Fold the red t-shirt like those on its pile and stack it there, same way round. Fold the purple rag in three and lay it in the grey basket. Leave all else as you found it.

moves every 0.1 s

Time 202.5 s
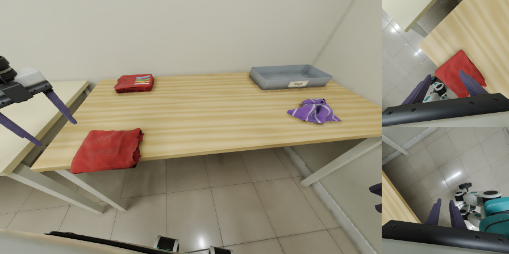C546 R586567266500600500447500415026e635528216 L394577318500600500545500589090e364535254 E509546

B489500556
B490500549
B492500542
R501500499 L501500501 B494499534
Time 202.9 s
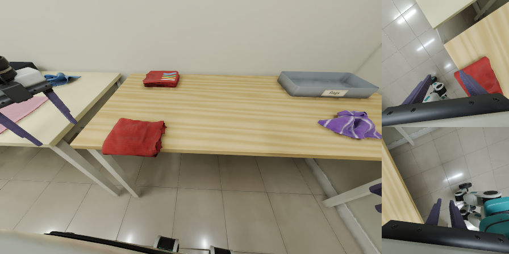C546 R586567266500600500447500415026e635528216 L394577318500600500545500589090e364535254 E509546

B495500525
B497500516
R500500499 L500500500 B499500507
L501500501
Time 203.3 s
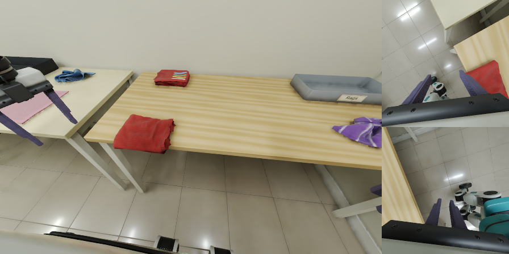C546 R586567265500600500447500415026e635528216 L395577318500600500545500589090e364535254 E509546

hold
hold
hold
E505499
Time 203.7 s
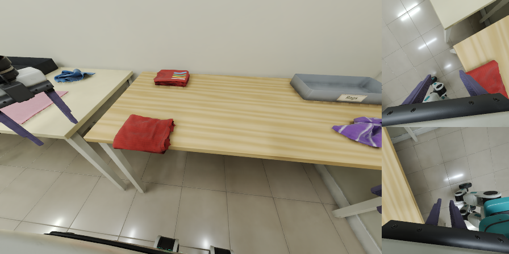C546 R586567265500600500447500415026e635528215 L395577319500600500546500589090e364534255 E509546

E524492
E548483
E561477
E553480
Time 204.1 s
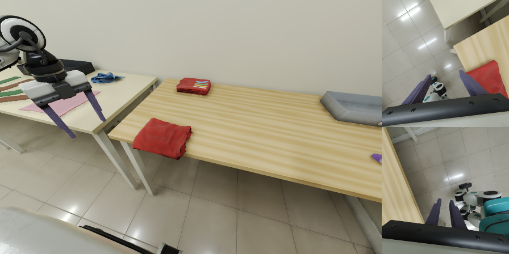C542 R592569247500600500432500427026e630530189 L414579336500600500562500579090e371536279 E520542

hold
hold
hold
hold
hold
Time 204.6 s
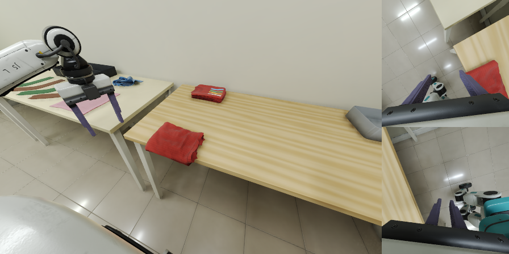C540 R593569240500600500426500432026e626530179 L422579342500600500568500574090e376537289 E524540

hold
hold
B496500501
B483500504
B468500509
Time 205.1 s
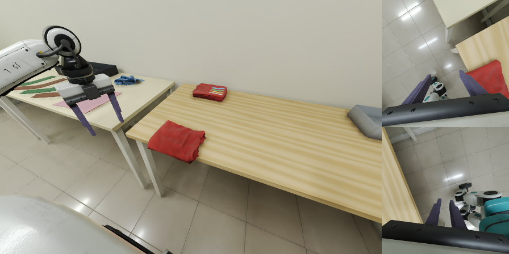C541 R593569240500600500426500432026e627530179 L422580342500600499568501574090e376536290 E524540

B457499512
B456499512
B464500510
B479500506
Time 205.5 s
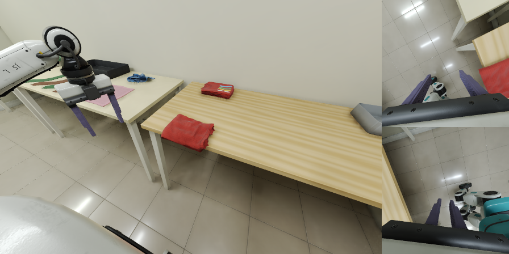C540 R593569240500600500426500432026e627530180 L422579342500600500567500574090e377537291 E524540

hold
hold
hold
hold
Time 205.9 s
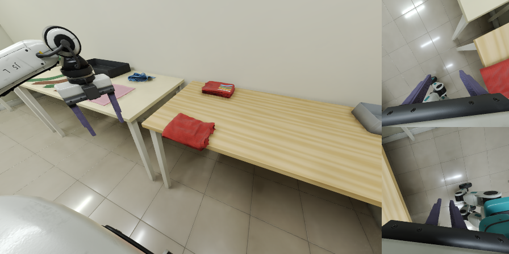C540 R593569240500600500426500432026e626530179 L422579342500600500568500574090e376537289 E524540

hold
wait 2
L501500500
L503501501
L506503502501500499500
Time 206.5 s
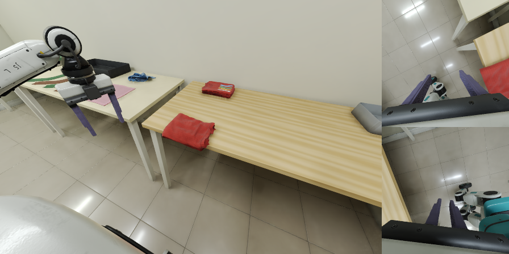C540 R593569240500600500426500432026e626530179 L423580342500600500568500574090e376536289 E524540

L509504503501500498500
L512505503501501498500
L516506504501501497500
L520508504501501496500
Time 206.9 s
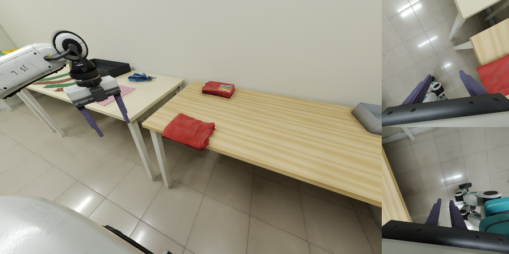C540 R593569240500600500426500432026e626530179 L428582344503600502568497573090e377536290 E524540

L523510505502501495500
L527511505502501494500e503504507
L530511503501501493500e504506508
Re500499500 L533513502501501493500e505507508
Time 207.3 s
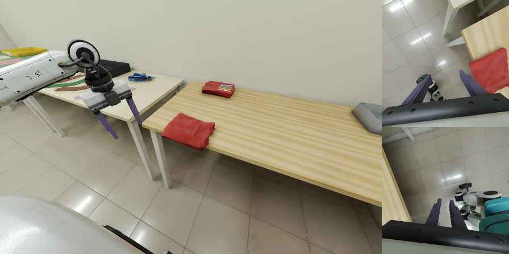C540 R593569240500600500426500432026e626530179 L438586345510599503569490572090e379537293 E524540

L537513501501500491500e504506508
Re500500501 L540515499500500490500e505508507
L543515497500500489500e507510507
L545515494499500488500e507513507
